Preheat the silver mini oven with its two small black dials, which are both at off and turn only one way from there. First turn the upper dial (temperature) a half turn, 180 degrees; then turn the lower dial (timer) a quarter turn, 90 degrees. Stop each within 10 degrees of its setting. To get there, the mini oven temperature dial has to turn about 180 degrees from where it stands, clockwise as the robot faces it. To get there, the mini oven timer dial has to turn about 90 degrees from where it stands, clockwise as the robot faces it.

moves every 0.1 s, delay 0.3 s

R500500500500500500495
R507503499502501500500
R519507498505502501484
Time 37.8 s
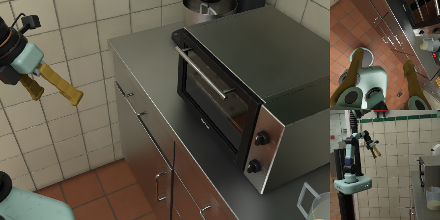C543 R450613380541590515583470454100e431572322

R534513496511503501500
R547519495516504501475
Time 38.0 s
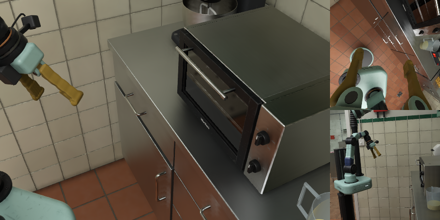C543 R451613380541590516583470453100e431572322

R554522494519506500500
R555521494521508499490
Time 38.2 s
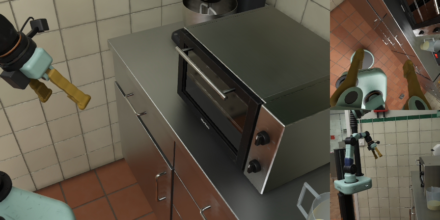C543 R458616380540589521583475450084e432572317

R553520495521508497500
R551519496521509495491
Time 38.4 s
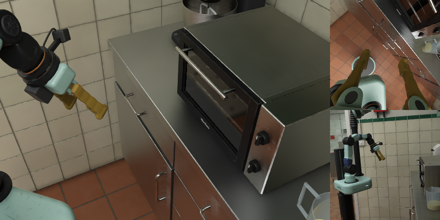C543 R470621379540586531581483443073e432571312

R550518496520509492500
R549517496518509491491
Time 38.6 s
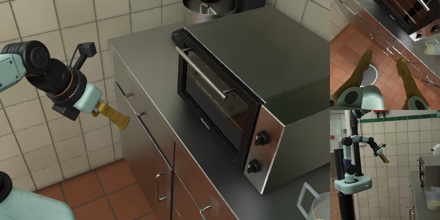C543 R481626378543580542577492437063e431571310

R546514495515509490500
R541511495513507491500
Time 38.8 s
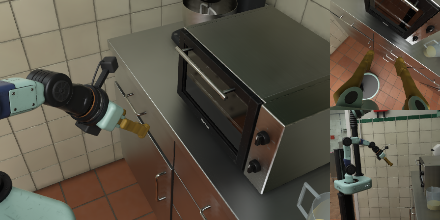C543 R491630378549572550573499431054e432571311

R536509495512505492500
R539510496514507491491
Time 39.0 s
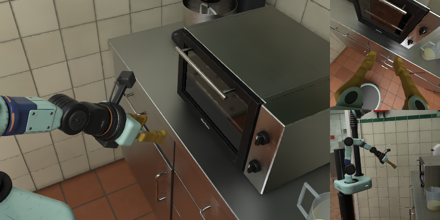C543 R501633378556562554568503427045e436571315

R548511497517511489500
R554513498518513487500
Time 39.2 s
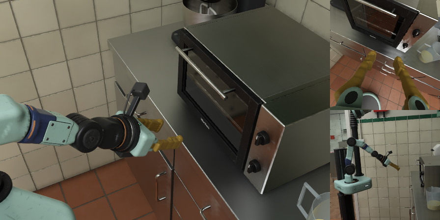C543 R508635377561554558566506425045e441572318

R555512500519514485500
R549510501517514484500
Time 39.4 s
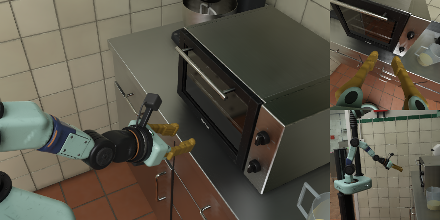C543 R518638377568543559561511421036e449575323

R540508501515513485500
R528505501512510487500
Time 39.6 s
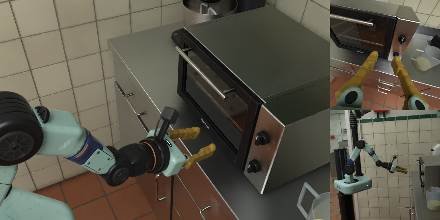C543 R530640378577528557555516418036e460582328

R518503501508507490500
R510502501505504494500
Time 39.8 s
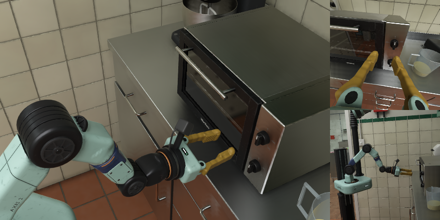C543 R539642378585513552549520415036e467591333

R504501500502502497500
hold
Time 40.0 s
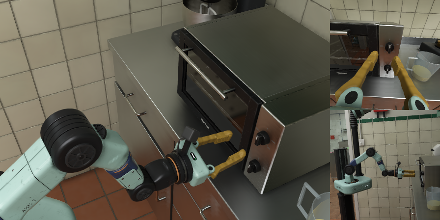C543 R544643378588502547546522414036e470596336

hold
hold
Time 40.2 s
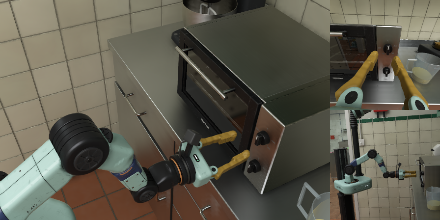C543 R544643378589500546545523414036e471599337

hold
hold
hold
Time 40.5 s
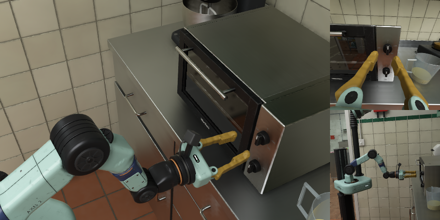C543 R544643378589500546545522414036e471599337

R512498502
R523496504
R525497506
R520499506500500500464
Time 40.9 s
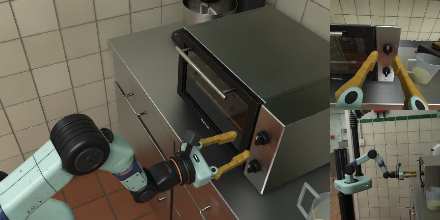C543 R546643379589500546545523414036e472599337

R512499504
R506499502
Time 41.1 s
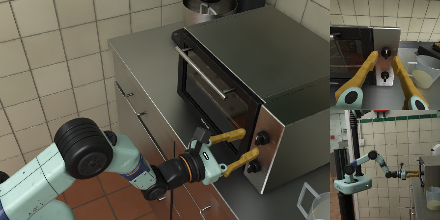C543 R552642380589500546545523414036e473601337

R502500501
hold
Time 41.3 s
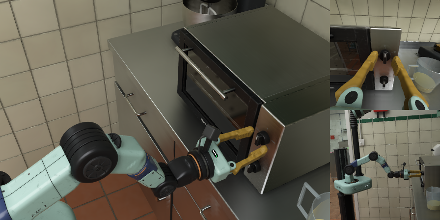C543 R555642381589500546545522414036e474603337

hold
hold
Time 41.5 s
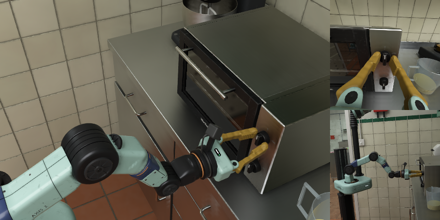C543 R555642382589500546545522414009e474603337

hold
R501501500513500507500
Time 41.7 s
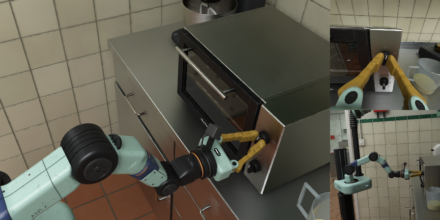C543 R555642382589500546545522414008e474603337

R501501500527500514500
R501501500538500520500
R501501500545500523500
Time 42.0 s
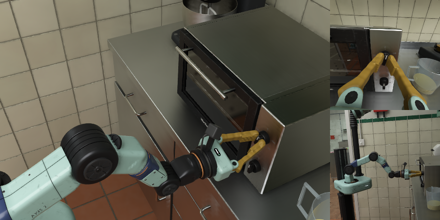C543 R555642382589500546545525414008e474603337

R501500500548500525500
R501500500549500525500
